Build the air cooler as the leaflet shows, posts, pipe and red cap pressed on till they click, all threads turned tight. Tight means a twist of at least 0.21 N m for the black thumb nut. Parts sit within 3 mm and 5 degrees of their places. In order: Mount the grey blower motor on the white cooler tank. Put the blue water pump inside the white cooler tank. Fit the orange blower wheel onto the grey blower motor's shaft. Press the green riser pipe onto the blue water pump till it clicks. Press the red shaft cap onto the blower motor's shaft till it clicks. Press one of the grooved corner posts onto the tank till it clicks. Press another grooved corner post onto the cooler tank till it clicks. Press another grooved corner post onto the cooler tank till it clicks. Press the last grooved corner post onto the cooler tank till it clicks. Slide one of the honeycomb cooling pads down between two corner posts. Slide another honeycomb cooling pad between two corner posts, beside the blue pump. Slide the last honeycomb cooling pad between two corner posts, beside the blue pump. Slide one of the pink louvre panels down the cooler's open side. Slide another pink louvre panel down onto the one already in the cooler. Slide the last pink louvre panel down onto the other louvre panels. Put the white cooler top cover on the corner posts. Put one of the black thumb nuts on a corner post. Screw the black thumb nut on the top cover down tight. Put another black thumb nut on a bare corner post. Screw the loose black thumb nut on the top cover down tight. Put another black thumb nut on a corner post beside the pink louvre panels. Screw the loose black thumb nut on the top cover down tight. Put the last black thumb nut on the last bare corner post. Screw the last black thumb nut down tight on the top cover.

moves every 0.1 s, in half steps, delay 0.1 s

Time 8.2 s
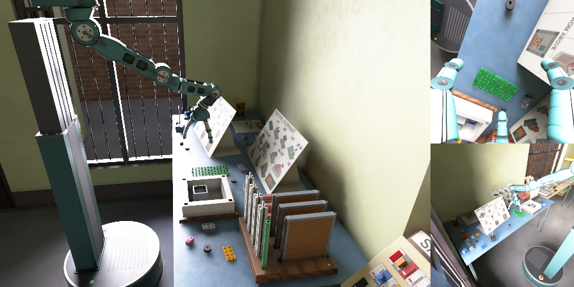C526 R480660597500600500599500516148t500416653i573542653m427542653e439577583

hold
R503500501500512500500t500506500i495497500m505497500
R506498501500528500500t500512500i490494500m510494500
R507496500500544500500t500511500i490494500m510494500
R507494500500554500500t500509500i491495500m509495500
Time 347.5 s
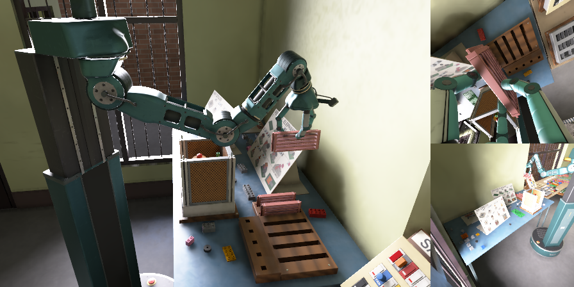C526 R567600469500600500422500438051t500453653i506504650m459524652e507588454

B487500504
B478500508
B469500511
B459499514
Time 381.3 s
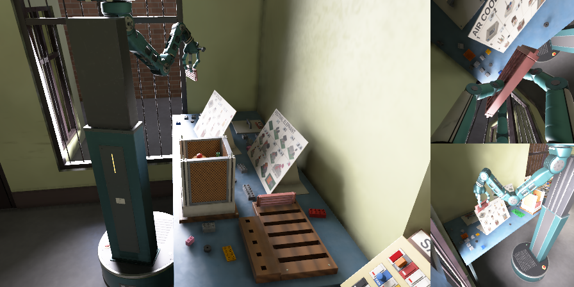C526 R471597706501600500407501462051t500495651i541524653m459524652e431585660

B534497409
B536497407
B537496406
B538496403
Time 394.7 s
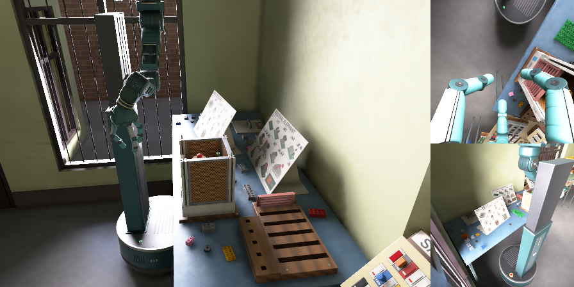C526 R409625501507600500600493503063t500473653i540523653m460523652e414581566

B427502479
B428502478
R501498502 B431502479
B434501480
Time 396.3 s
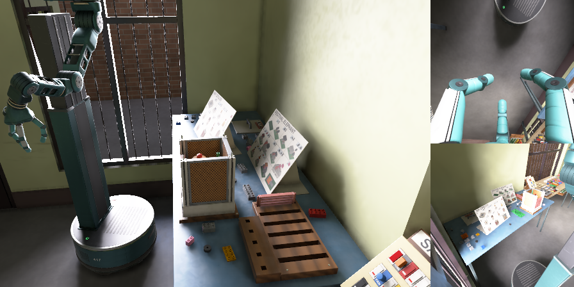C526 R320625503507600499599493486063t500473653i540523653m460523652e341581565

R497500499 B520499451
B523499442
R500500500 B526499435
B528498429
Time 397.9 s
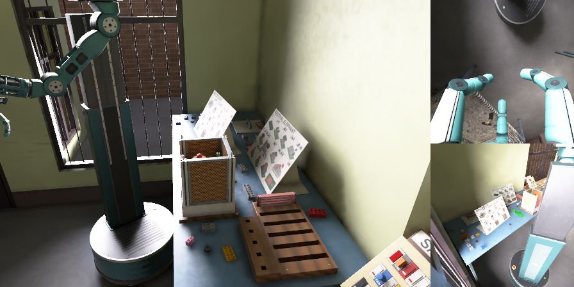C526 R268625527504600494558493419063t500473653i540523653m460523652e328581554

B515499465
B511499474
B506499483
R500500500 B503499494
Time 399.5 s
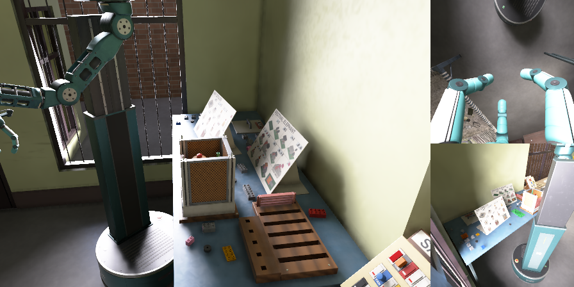C526 R311625479505600495575493435063t500473653i540523653m460523652e366581518

B546504588
B547504590
B547505589
R501500502 B547505589
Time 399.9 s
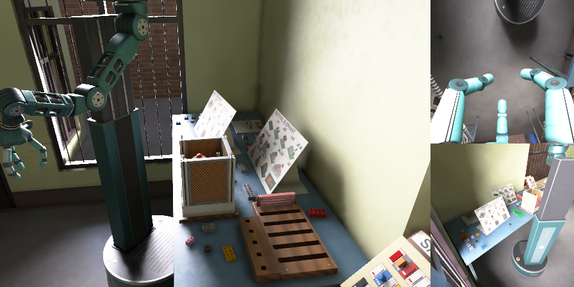C526 R354625453506600497589493456063t500473653i540523653m460523652e399581504

B546505587
B545504583
B544504579
B542504575
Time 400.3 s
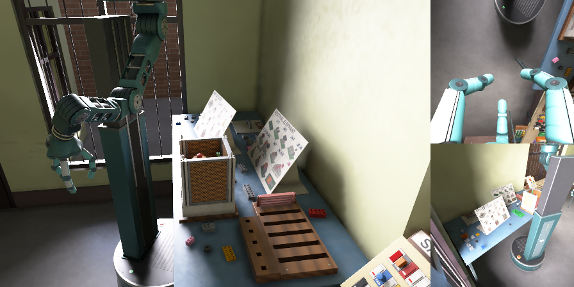C526 R404625437507600498598493479063t500473653i540523653m460523652e434581498

B538504571
B535503564
R497498502 B532503557
R494498502 B529503550
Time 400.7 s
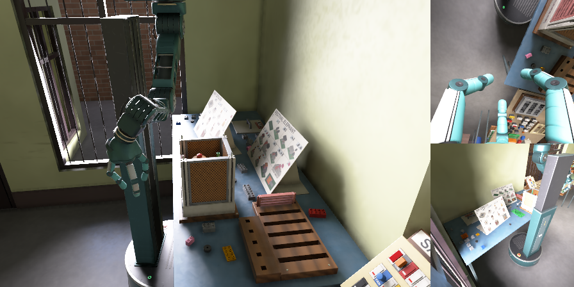C526 R447625434507600500600493500063t500473653i540523653m460523652e462581500

B525502543
B521502534
R496500501500502500500 B516502527
B511502521
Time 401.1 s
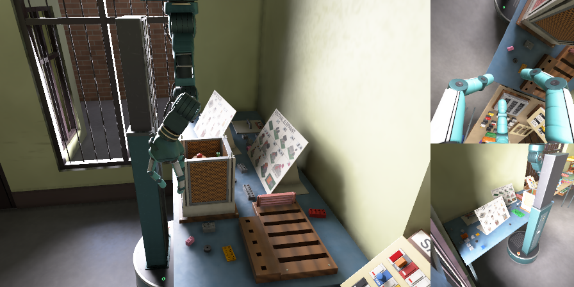C526 R472625437507600501599493512063t500473653i540523653m460523652e478581503

B505501512
R494500499
hold
hold
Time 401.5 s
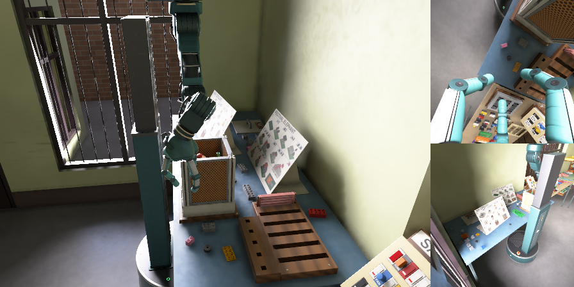C526 R477625438507600501599493514063t500473653i540523653m460523652e480581504

hold
hold
hold
hold
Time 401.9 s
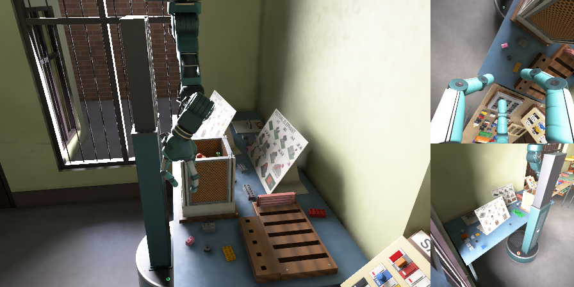C526 R477625438507600501599493514063t500473653i540523653m460523652e480581504

hold
hold
R530512506500488500500t500485500i496498500m504498500 B500500500
R562524514498474501500t500481500i500500499m501500500
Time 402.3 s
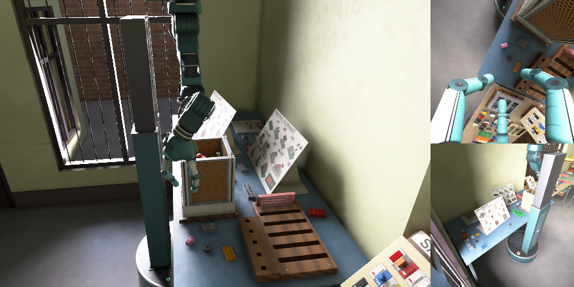C526 R477625438507600501599493514064t500472653i540523653m460523652e481581504

R589536523499462503500m499500500
R598540529499458503500i502501500
R601542534498458501500
R598540536498458501500
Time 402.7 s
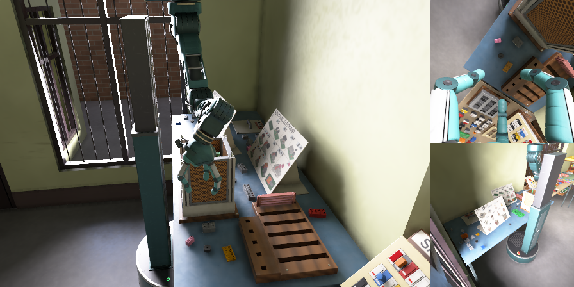C526 R496632443505600502591495540075t500454653i540523652m460523652e490586512

R596540540498456501500
R595542546500456500500
R593542551500456500500
R592542552498456501500
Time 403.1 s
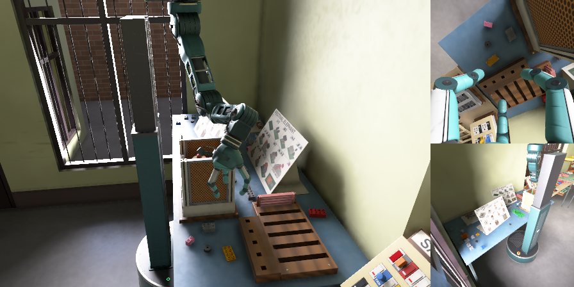C526 R515641451503600503575496567076t500454653i541523653m460523652e497591520

R588542557497456499500
R586542561497456499500
R582540566497458499500
R578540568498458501500
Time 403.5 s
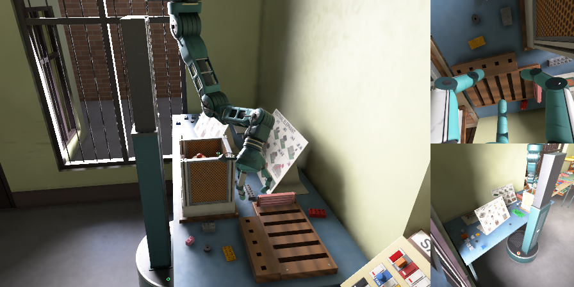C526 R534650463502600502550497587076t500454653i541523653m460523652e501595530

R576542572500456500500
R573542574500456500500
R568542578499456498500
R566542579497456499500
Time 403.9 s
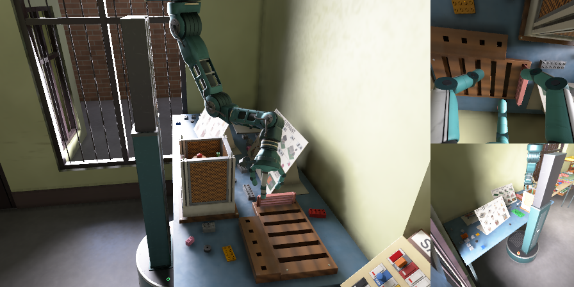C526 R549658478500600502521498598076t500454653i541523653m460523652e504599540

R560540580497458499500
R553538577500460500500
R537542560500472500500
R521542536500482500500
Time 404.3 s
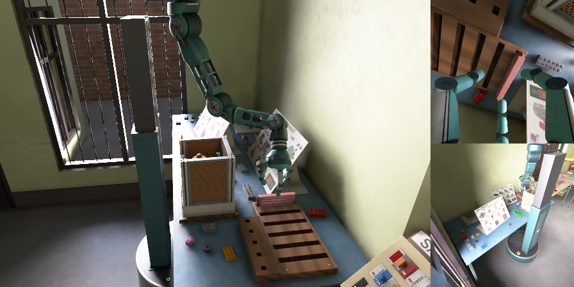C526 R561667494499600500491499600076t500454653i541523653m460523652e505600547

R509528513
R502510503501498497500
hold
hold
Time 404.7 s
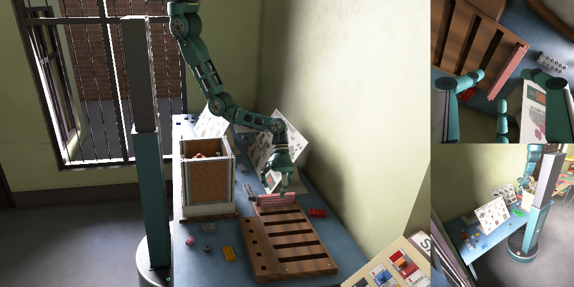C526 R563672497500600500486500599076t500454653i541523653m460523652e505601548

hold
hold
hold
R501522502
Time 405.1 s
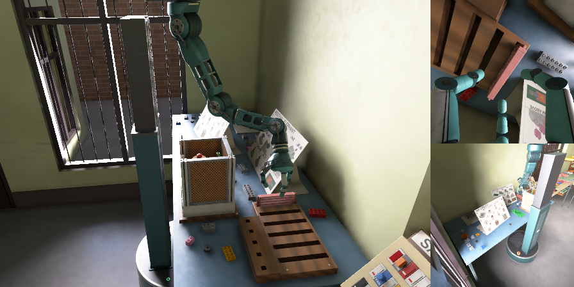C526 R563671497500600500486500599076t500454653i541523653m460523652e505601548

R501544504
R499550506
R501540502
R502530499
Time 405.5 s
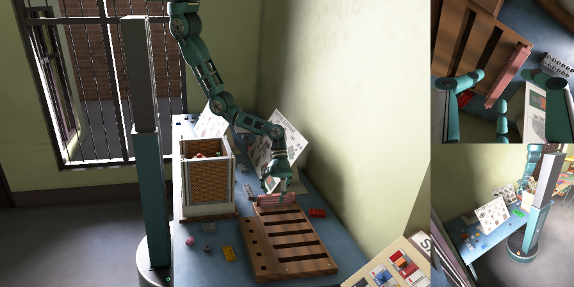C526 R563680498500600500486500599076t500454653i541523653m460523652e507599546

R501522494
R499512496
hold
hold
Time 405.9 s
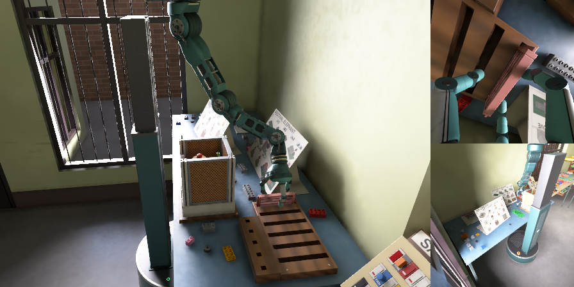C526 R563683497500600500486500599076t500454653i541523653m460523652e509598545

hold
Rt500511500
Rt500505503
Rt500507502
Rt500507502
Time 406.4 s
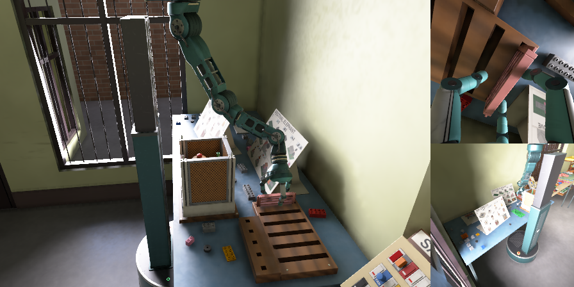C526 R563683497500600500486500599072t500460655i541523653m460523652e509598545

Rt500509501
Rt500510500
Rt500511499
Rt500512498
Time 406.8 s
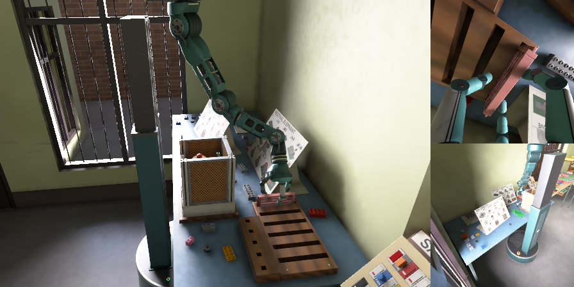C526 R563683497500600500486500599063t500473655i541523653m460523652e509598545

Rt500512498
Rt500511498
Rt500511497
Rt500512496
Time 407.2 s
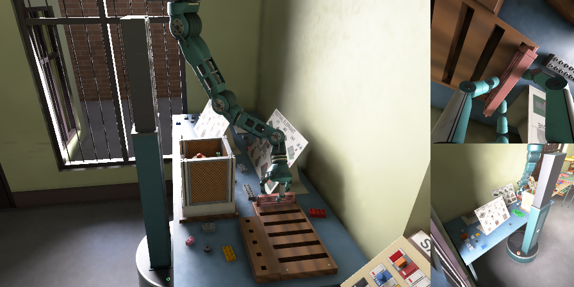C526 R563683497500600500486500599054t500488652i541523653m460523652e509598545

Rt500511496
Rt500511496
Rt500511496
Rt500511496i498499500m501500500
Rt500512495m502499500
